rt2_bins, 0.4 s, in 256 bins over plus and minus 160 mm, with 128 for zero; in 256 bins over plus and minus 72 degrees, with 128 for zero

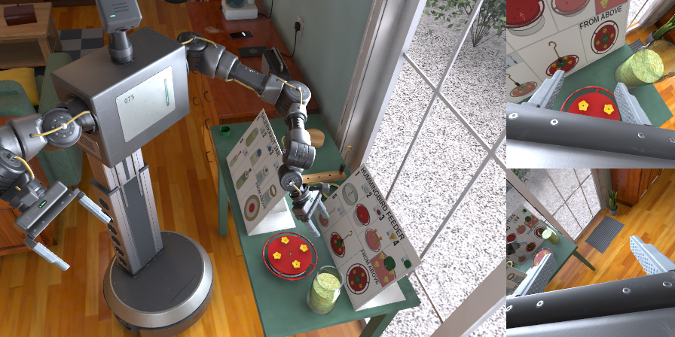R 420 -440 591, 78 17 -60, 15 -98 -9, 110. L 695 181 212, 63 10 -77, 15 -99 -1, 75. Camera 941 -637 1324, -37 57 -73, 80 59 6

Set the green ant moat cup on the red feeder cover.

0 128 128 128 128 128 128 0 99 200 155 128 125 101 81
